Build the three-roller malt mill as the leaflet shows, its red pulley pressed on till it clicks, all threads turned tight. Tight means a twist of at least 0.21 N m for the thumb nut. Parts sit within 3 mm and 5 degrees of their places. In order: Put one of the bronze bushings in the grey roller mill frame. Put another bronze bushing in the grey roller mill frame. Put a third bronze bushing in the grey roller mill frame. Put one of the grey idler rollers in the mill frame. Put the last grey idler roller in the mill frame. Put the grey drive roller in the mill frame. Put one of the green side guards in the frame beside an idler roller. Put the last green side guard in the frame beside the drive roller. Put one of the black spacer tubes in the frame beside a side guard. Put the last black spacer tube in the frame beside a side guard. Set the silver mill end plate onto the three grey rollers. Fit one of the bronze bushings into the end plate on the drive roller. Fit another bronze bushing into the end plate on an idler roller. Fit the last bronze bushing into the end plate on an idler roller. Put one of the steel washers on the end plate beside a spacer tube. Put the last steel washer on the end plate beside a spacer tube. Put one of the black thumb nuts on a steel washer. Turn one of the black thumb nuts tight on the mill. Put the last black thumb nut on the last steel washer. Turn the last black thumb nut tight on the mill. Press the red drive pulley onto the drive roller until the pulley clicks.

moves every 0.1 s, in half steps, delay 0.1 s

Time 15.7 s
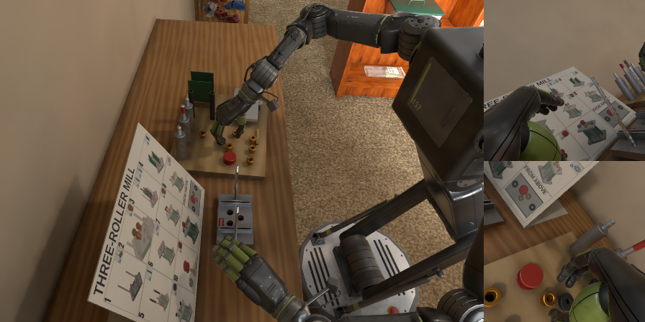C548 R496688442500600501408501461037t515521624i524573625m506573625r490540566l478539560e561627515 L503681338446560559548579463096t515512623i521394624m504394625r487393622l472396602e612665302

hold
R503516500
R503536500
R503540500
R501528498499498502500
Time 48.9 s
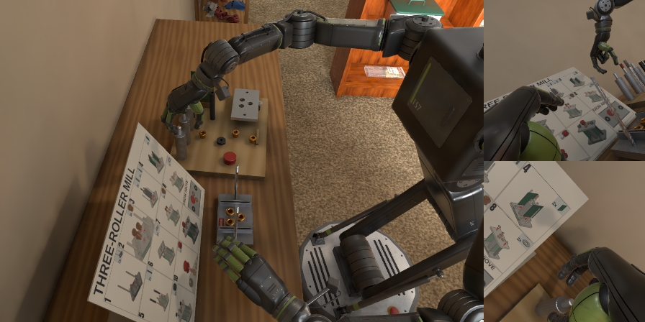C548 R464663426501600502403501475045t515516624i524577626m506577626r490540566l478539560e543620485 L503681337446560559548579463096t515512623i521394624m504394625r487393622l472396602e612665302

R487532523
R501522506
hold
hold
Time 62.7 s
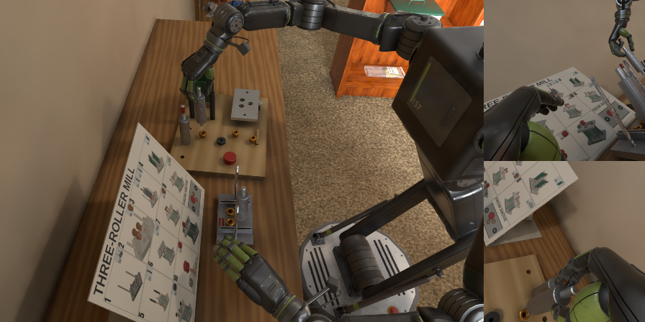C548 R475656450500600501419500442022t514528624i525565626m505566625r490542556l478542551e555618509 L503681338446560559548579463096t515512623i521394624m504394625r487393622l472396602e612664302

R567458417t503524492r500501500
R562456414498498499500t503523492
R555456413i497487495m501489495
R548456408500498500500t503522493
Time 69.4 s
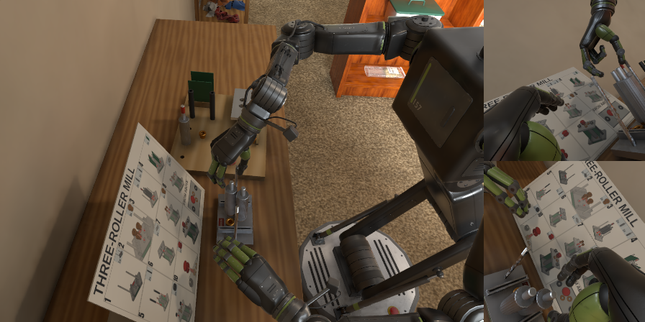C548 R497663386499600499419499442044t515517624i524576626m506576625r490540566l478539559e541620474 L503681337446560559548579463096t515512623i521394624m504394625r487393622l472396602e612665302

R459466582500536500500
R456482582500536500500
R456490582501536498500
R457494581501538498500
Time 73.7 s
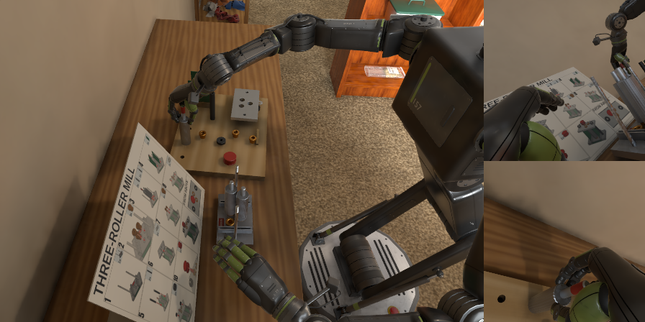C548 R461677448501600500407500538023t515529624i524566625m505567625r491540559l479540553e545623488 L503681338446560559548579463096t515512623i521394624m504394625r487393622l472396602e612664302

R505440496r499501499l500501499
R509422489e496460499
R521416463
R533424437t504532486i497483494r500501499l500501499
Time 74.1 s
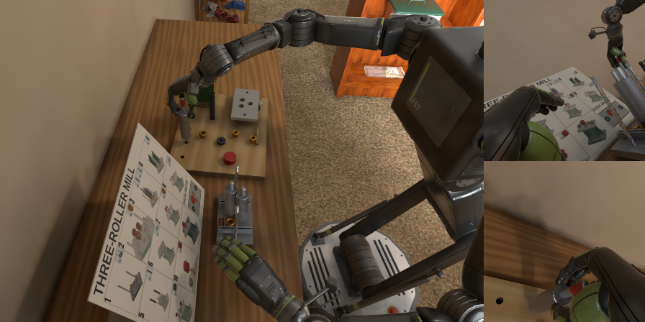C548 R462668447501600500407501538023t515528624i524566625m505567625r490541557l478541551e544618489 L502681338446560559549579463096t515512623i521394624m504394625r487393622l472396602e612665302

R540436419500498500500
R539444417
R541450415
R543452415
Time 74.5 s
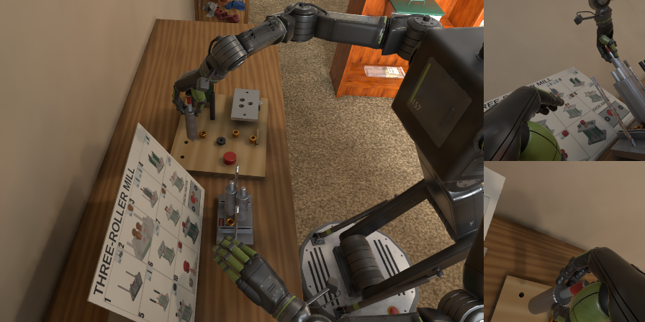C548 R469655432500600500407500537023t515529623i524566625m505567625r490542556l478542551e542613482 L503681337446560559549579463096t515512623i521394624m504394625r487393622l472396602e612665302

R545454416e491472443
R545452416500498500500
R543454415
R543456415
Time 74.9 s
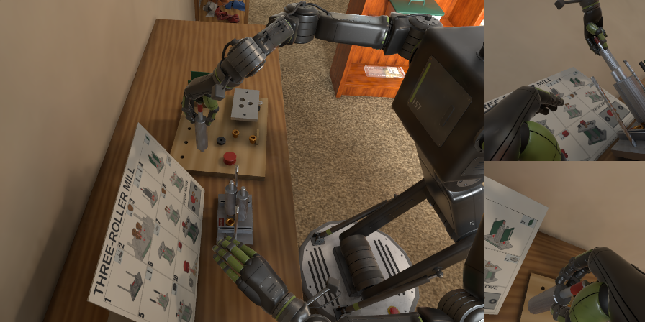C548 R479645413500600500407500537023t515529623i524566625m505567625r490542556l478542551e540607470 L503681337446560559548579463096t515512623i521394624m504394625r487393622l472396602e612664302

R542454416498498499500
R544456418
R545466416e511476420
R546480414e517478422
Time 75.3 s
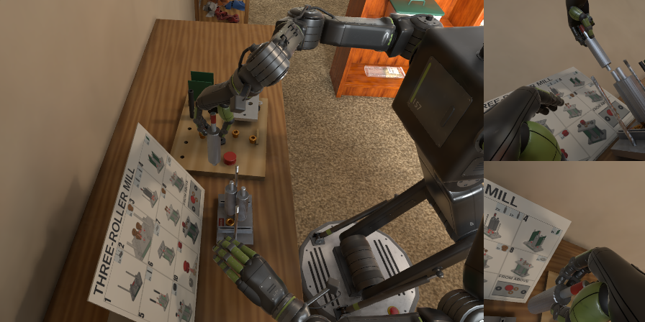C548 R488637393501600500407501536023t515529623i524566625m505567625r490542556l478542551e541603455 L503681337446560559549579463096t515512623i521394624m504394625r487393622l472396602e612664302

R543510422e519482433
R535542436499498502500e515490448
R520562465e506510469
R509570489e500530487
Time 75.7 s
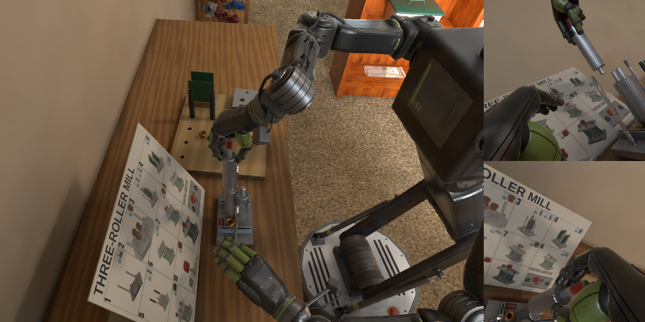C548 R497640375501600500406500535023t515529623i524566625m505567625r490542556l478542551e544600441 L503681337446560559548579464096t515512623i521394624m504394625r487393622l472396602e612665302

R503570502t503531487r500501500e496540495
R503562502
R503558502
R503558502
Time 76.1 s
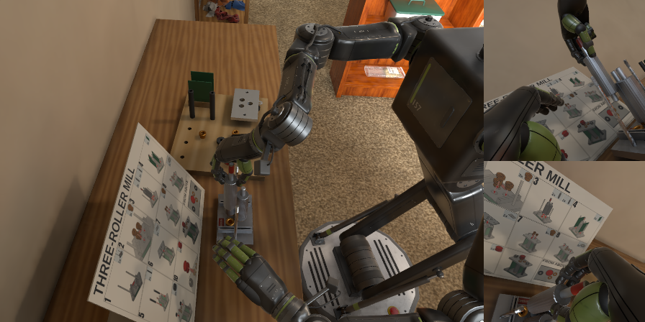C548 R498657374501600500406501535023t515529624i524566625m505567625r490543556l478542551e544607440 L502681338446560559548579463096t515512623i521394624m504394625r487393622l472396602e612665302

R503550502
R502540504
R502520504
hold
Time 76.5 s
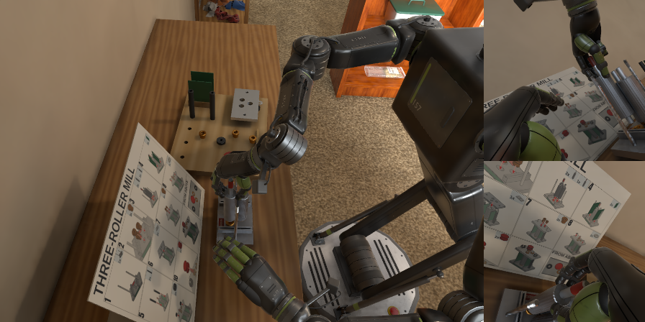C548 R498669374501600500406501535023t515529624i524566625m505567625r490543556l478542551e544615439 L503681337446560559549579463096t515512623i521394624m504394625r487393622l472396602e612665302

hold
hold
hold
hold
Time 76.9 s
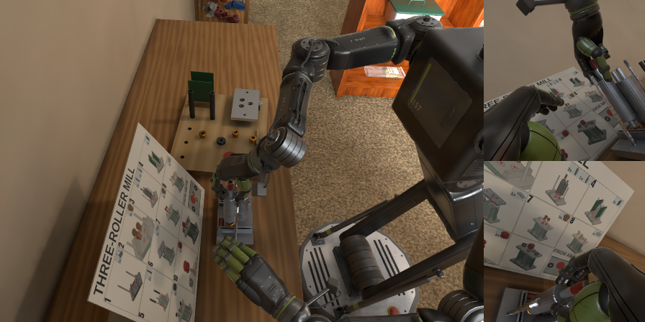C548 R498670374500600500406501535023t515529624i524566625m505567625r490543556l478542551e544615439 L503681337446560559548579463096t515512623i521394624m504394625r487393622l472396602e612665302

R502492504
hold
hold
R503492502t502531487m501485493
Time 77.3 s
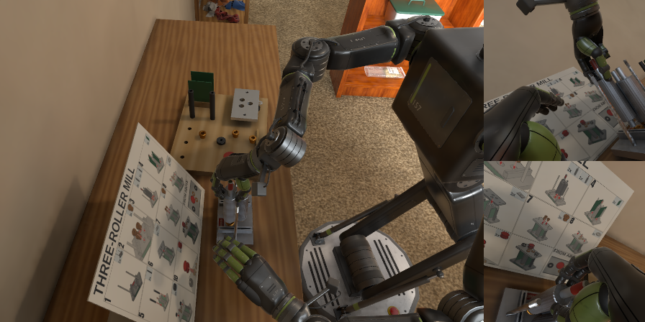C548 R498670374500600500406501535023t515529624i524566625m505567625r490543556l478542551e544615440 L503681337446560559548579463096t515512623i521394624m504394625r487393622l472396602e612665302

hold
hold
R505496506
R504498511
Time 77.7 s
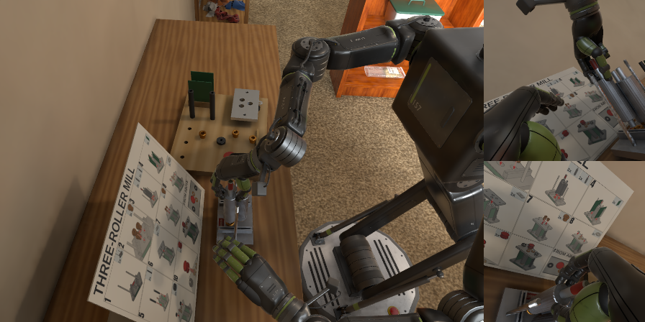C548 R498670374500600500406501535023t515529623i524566625m507567625r490543556l478542551e544615440 L503681337446560559548579463096t515512623i521394624m504394625r487393622l472396602e612665302

R504500511
R504502505
R503506502
R502506501
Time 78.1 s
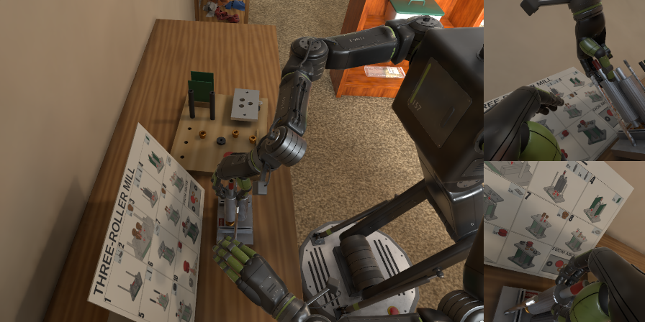C548 R498671375500600499406501535023t514529623i524566625m507567625r490543556l478542551e543616441 L503681337446560559548579463096t515512623i521394624m504394625r487393622l472396602e612665302

hold
R503494502
hold
hold
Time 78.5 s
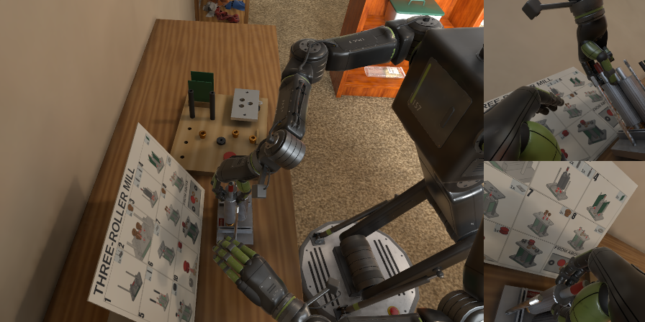C548 R498673375501600499406501535023t514529623i524566625m507567625r490543556l478542551e543617441 L503681337446560559548579463096t515512623i521394624m504394625r487393622l472396602e612665302

R502498504
R503504502
R503506502
R503506502t503524492i497487496m499488495
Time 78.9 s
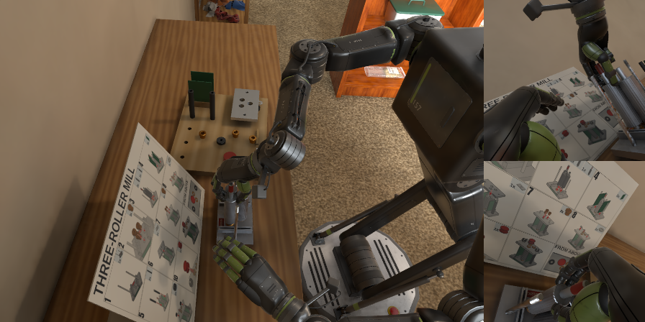C548 R498674375500600500406501535023t514529623i524566625m507567625r490543556l478542551e543617441 L503681337446560559548579463096t515512623i521394624m504394625r487393622l472396602e612665302

R503502502t501508498i499496499m500496499
Rt500499500i500501500m500501500
Rt500497500i501503500m500503500
Rt500496500i500505500m500505500
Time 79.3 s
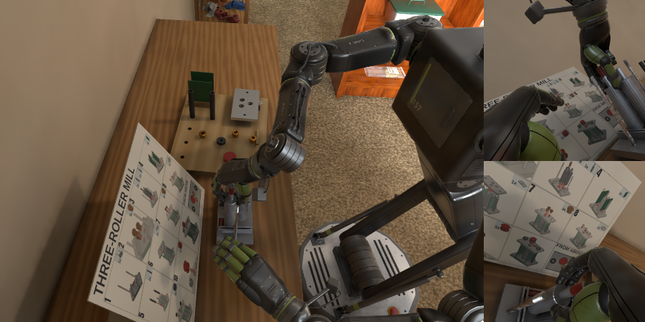C548 R498676375500600500406500535025t514527624i524567625m507568625r490543556l478542551e544618441 L503681337446560559548579463096t515512623i521394624m504394625r487393622l472396602e612665302

Rt500493500i500507500m500507500r500499502l500498504
Ri499504500m500503500r500498506l500499503
R500500503t501497500r500499504l501498506
Rl500499502
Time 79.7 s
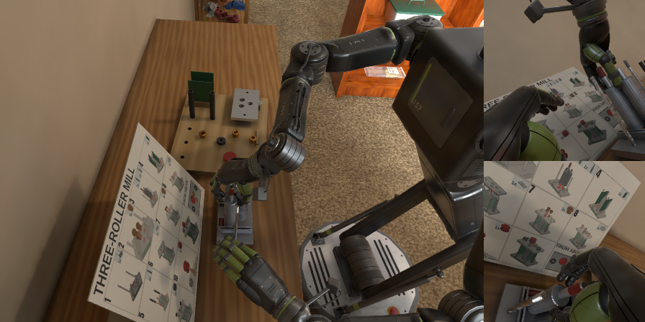C548 R498675375500600499406500535038t514520624i524574625m507574625r490542559l478540553e544618441 L503681337446560559548579463096t515512623i521394624m504394625r487393622l472396602e612665302

Rr500500502l500500502
Rl500500502
hold
Rr500500502
R502494504r500500502l500500502
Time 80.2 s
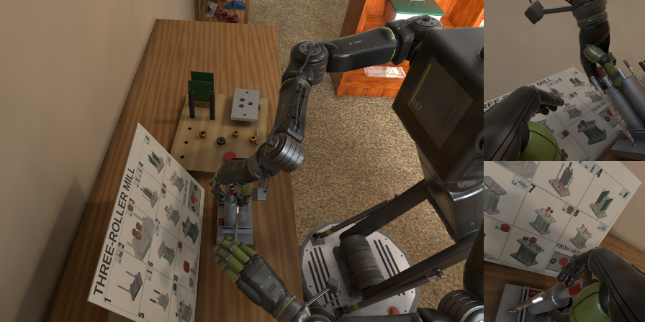C548 R498675375500600499406501535038t515520624i524573625m507574625r490541563l478540558e544618440 L503681337446560559548579463096t515512623i521394624m504394625r487393622l472396602e612665302

R502478504
R503458502r500500502l501500501
R503452502
R502456501r500499501
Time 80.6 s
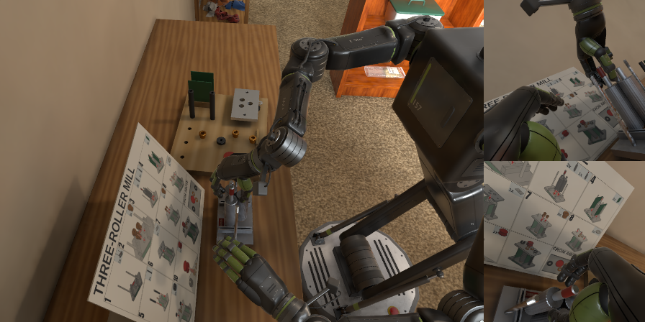C548 R498670375500600499406501535038t515520624i524573625m507574625r490541565l479540559e543616441 L503681337446560559548579463096t515512623i521394624m504394625r487393622l472396602e612665302

R503474502
hold
R500496503
hold
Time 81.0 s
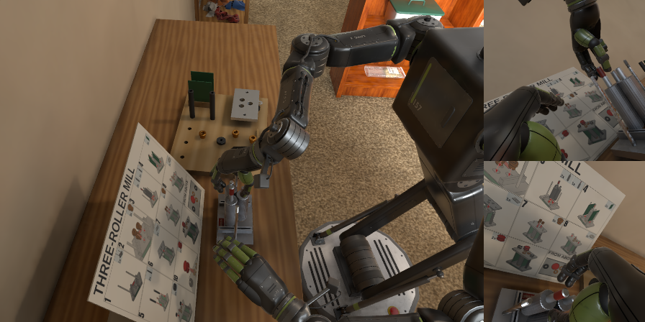C548 R498666375500600500406500535038t515520624i524573625m507574625r490540566l479540559e543614441 L503681337446560559548579463096t515512623i521394624m504394625r487393622l472396602e612665302

hold
R503498502t500497501i500505501m499496498
Rt499487502i497515502m498483487
Rt500476501i495522501m499471467
Rt500474499i493525498m500476458
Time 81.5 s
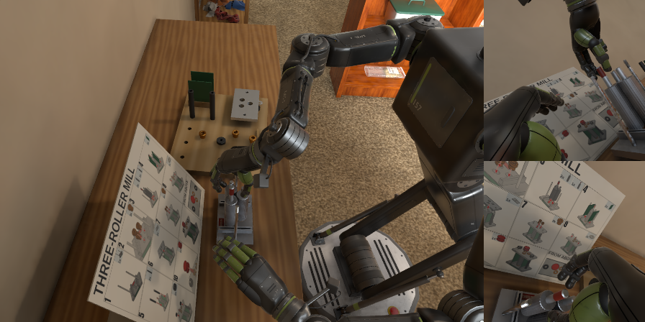C548 R498665375500600499406501535042t515516625i523580627m506567621r490540566l479540559e543613441 L503681337446560559548579463096t515512623i521394624m504394625r487393622l472396602e612665302

Rt501480497i494518496m501489465
Rm501497485
Rt500496499m501499494
Rm500500497
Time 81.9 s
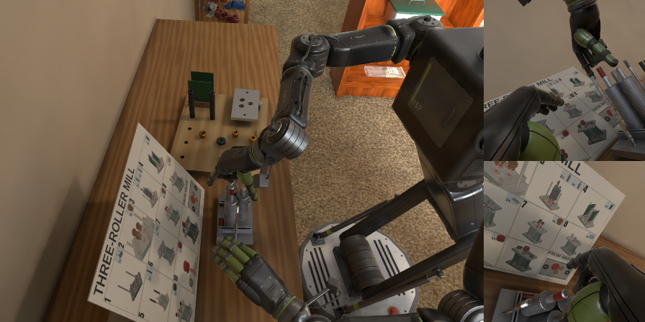C548 R498665375500600500406501535070t515489623i516605624m506543577r490540566l479540559e543613441 L503681337446560559548579463096t515512623i521394624m504394625r487393622l472396602e612665302

Rm500501497
hold
hold
R501478511502496501500t500508501i500485502
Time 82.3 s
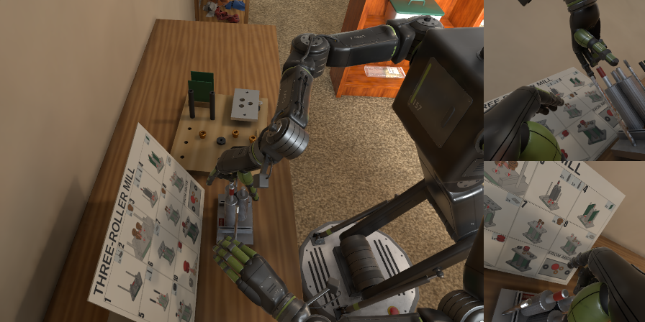C548 R498665375500600500406501535072t515488623i515606623m506544574r490540566l479540559e543613441 L503681337446560559548579463096t515512623i521394624m504394625r487393622l472396602e612665302

R500460523502492501500t500512501i500481502
R495462549504482505500t500515501i500484501e487474556
R489474573507472508500t500513500i500488500
R489484583507466508500t500513500i500488500
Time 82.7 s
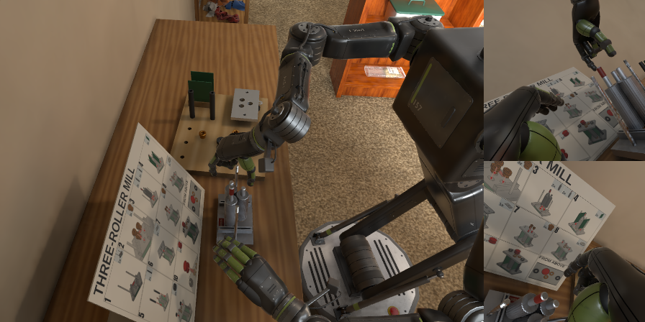C548 R497659382497600502403497525049t515501624i515587625m506544574r490540566l479540559e541610448 L503681337446560559548580464096t515512623i521394624m504394625r487393622l472396602e612665302

R491492584507466508500t500513500i500488500
R492496582508468509500t500512500i500488500
R490498581508466509500t500510500i500488500e511492597
R490498581507466511500t500509500i500495500e518492600
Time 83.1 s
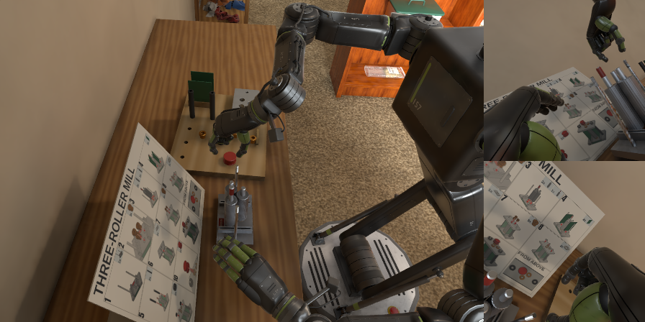C548 R494658400490599506401490499026t515516624i515572625m506544574r490540566l479540559e540608471 L503681338446560559548579463096t515512623i521394624m504394625r487393622l472396602e612665302

R491498584505468509500t500509500i500495500e525496598
R489500583507468508500t500501499i500495499
R489500583508466509500t501512497i502483496m500500498r500500498l500500499
R489500583508466509500t500503499i500496499m500500499r499500500l500499500
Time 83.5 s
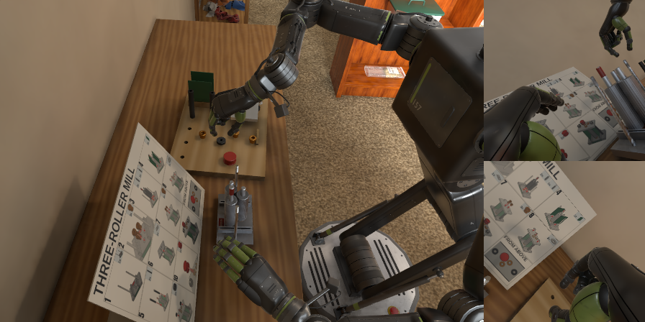C548 R491658418481598508405484473015t515524624i515565625m506544574r490540566l479540559e545607492 L503681337446560559548579463096t515512623i521394624m504394625r487393622l472396602e612665302

R491502584507468508500t501516497i502488496m500500498r500500499l500500499
R491502584507468508500t499498502i498509502m500500501r500500501l500500501e549500574
R492500582507466511500t500503500i500499500m500500501l501500500e553496569 Le496498505
R489498583507466511500t499493502i498510503l500500501
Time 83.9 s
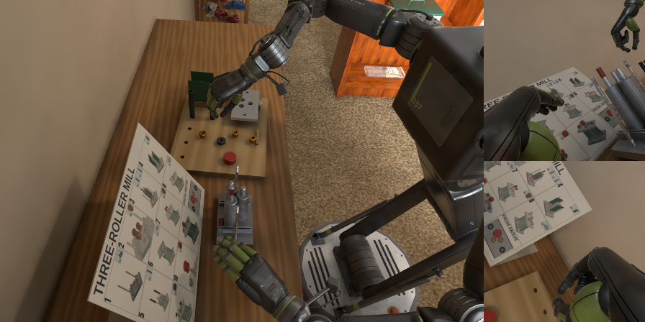C548 R488658436473596507416480449003t515533623i516559624m506544573r490540565l479539559e555608511 L503681338446560559548580463096t515512623i521394624m504394625r487393622l472396602e612664303

R489502583507468508500
R489500583508466509500
R490500581508466509500
R491500577507468508500
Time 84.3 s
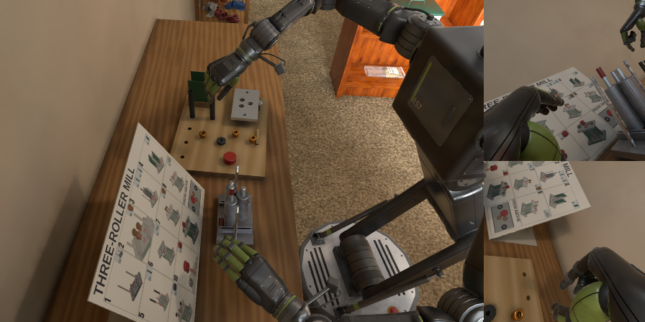C548 R485659454465593504434478428011t515528624i515565625m506544574r490540566l478539559e567607524 L503681338446560559548579463096t515512623i521394624m504394625r487393622l472396602e612664303

R491500574507470508500
R491500574508470509500
R492500572508470509500
R491504574507468508500
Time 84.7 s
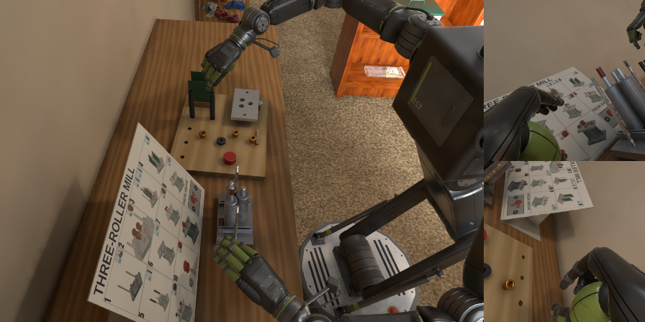C548 R482660471458591500453479414011t515528624i515565626m506544574r490540566l478539559e575608530 L503681338446560559548579463096t515512623i521394624m504394625r487393622l472396602e612664303

R491506577508466509500
R492510579507466511500
R492518579507466511500
R492528562507472508500
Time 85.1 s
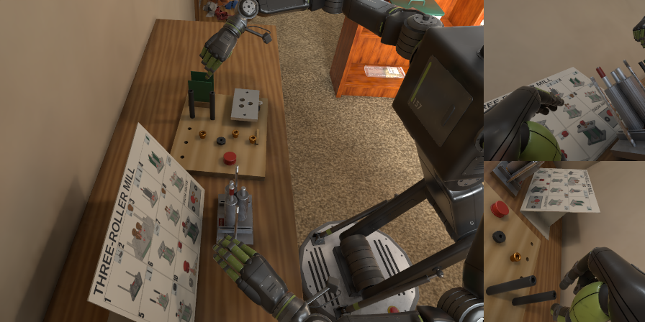C548 R479662488453588494477481405011t515528624i515565626m506544574r490540566l478539559e577614531 L503681338446560559548579463096t515512623i521394624m504394625r487393622l472396602e612664303

R495536532505484504500
R500530510
R502512501
R503500500502500501500
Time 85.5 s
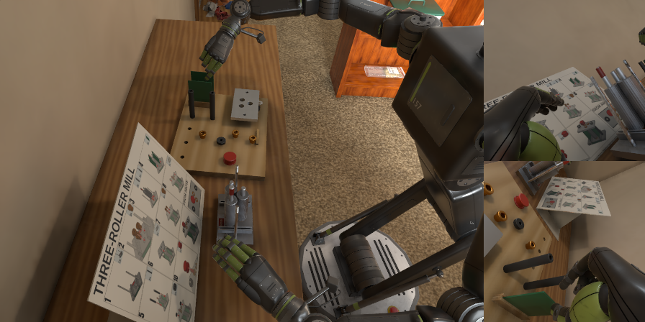C548 R477669495452587491488483402011t515528624i515565626m506544574r490540566l478539559e574618529 L502681338446560559549579463096t515512623i521394624m504394625r487393622l472396602e612664303

hold
hold
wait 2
R501496496
R502496494
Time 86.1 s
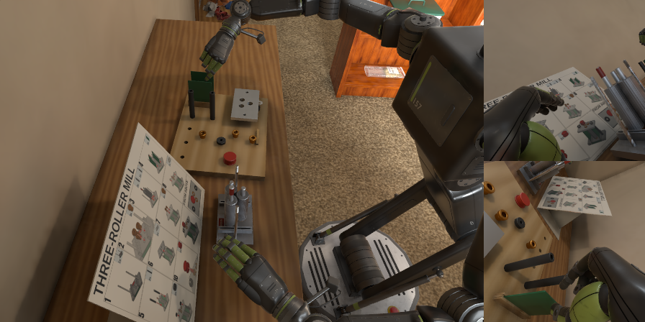C548 R477669495451587491488483402011t515528624i515565626m506544574r490540566l478539559e574618529 L503681338446560559549579463096t515512623i521394624m504394625r487393622l472396602e612664303

hold
hold
hold
R501518498
R502536497
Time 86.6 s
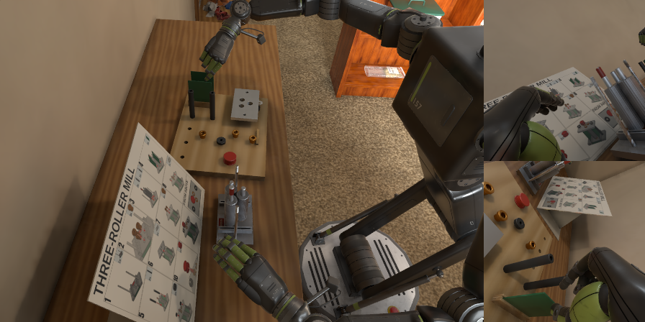C548 R477669494451587491488483402011t515528624i515565626m506544574r490540566l478539559e574618529 L503681338446560559548579463096t515512623i521394624m504394625r487393622l472396602e612664303

R502538497
R501528498
R503514500
hold
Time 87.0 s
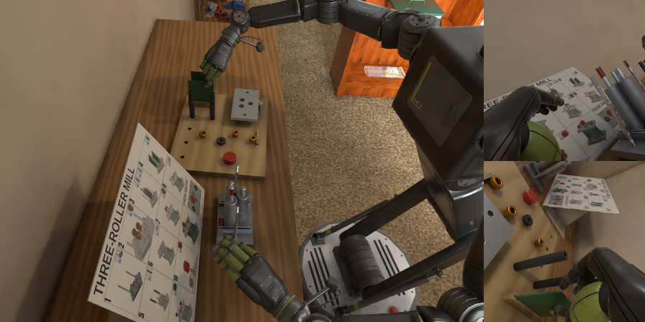C548 R477676494451587491488483402011t515528624i515565626m506544574r490540566l478539559e573621528 L503681338446560559549579463096t515512623i521394624m504394625r487393622l472396602e612664303

hold
Rt500505500i500495500
hold
Rt500505500i501494500
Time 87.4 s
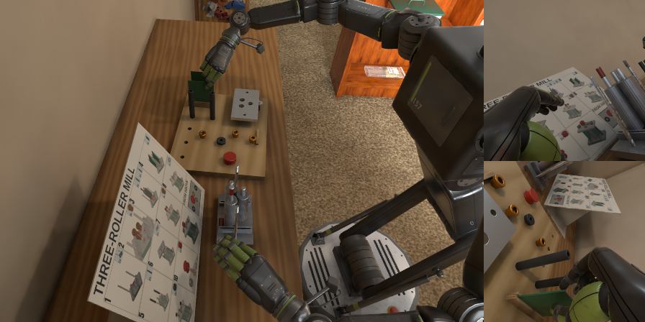C548 R477677494451587491488483402008t515530624i515563626m506544574r490540566l478539559e573621528 L503681338446560559548579463096t515512623i521394624m504394625r487393622l472396602e612664303

Rt500504500i501494500
Rt500504500i501494500
Rt500504500i500494500
Rt500504500i500494499
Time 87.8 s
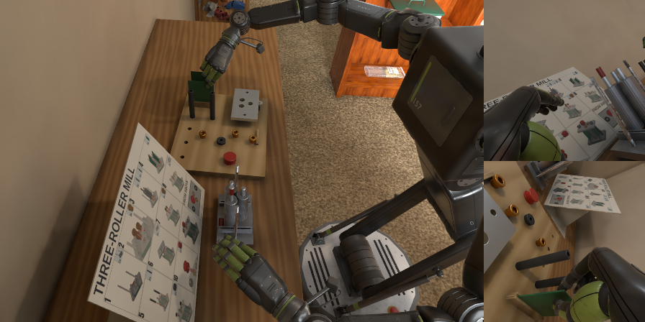C548 R477677494451587491488483402000t515535624i516556626m506544574r490540566l478539559e573621528 L503681338446560559548579463096t515512623i521394624m504394625r487393622l472396602e612664303

Rt500504500
Rt500505500i500498500
Rt501505498i501494498
Rt502514494i503483493m500500497r500501498l501500498
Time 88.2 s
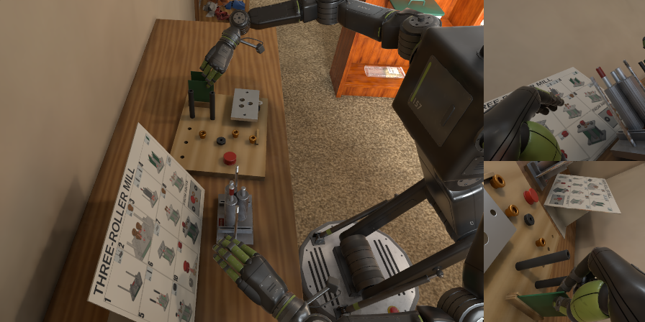C548 R477677494451587491488483402000t515539625i516554626m506544574r490540566l478539559e573621528 L503681338446560559548579463096t515512623i521394624m504394625r487393622l472396602e612664303

Rt503522490i505474488r500500497
Rt503524489i505475487m500500497l501500497
R503494500m500500497r500500497
R503474500m500500497r500500497l501500498
R503446500i505476488m500500497r500500497l500500498
